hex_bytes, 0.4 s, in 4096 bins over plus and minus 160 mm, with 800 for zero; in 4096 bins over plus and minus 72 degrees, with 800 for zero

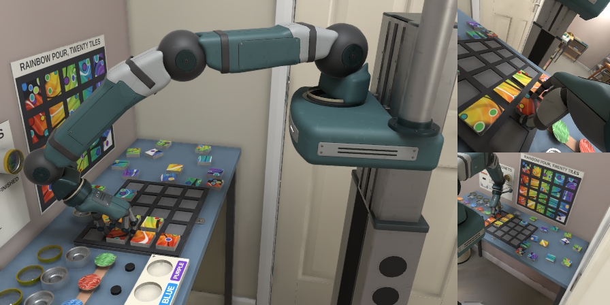R -247 565 783, 1 97 24, 100 0 -6, 29, tips 15 17 124, 15 77 125, 7 45 63. Base. Camera 593, 1 41 91, 100 -2 0

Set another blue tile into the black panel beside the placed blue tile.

80F7FE7BD800800800B1B7FE7F3802800800800800800800800800800
